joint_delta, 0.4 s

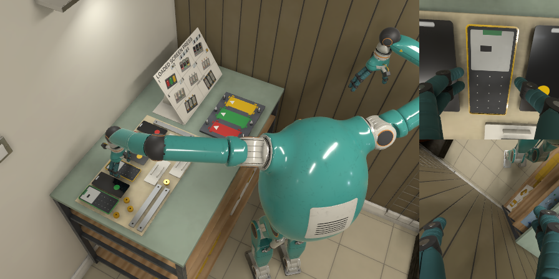R joints -16 109 62 122 -55 106 137, 267 -350 1153, 0 0 -100, 0 100 0, 126, tips 0 -75 146, 12 74 147, -12 74 147. L joints 48 100 -78 65 -59 56 -72, 313 721 837, 3 4 -100, 75 -66 -1, 75, tips 0 47 145, 12 -45 147, -12 -45 147. Torso joints 472. Base. Camera -711 571 2262, 60 -15 -79, -23 -97 0

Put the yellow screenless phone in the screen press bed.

L492487498491503489497501t500500500i500500500m500500500 B500500500
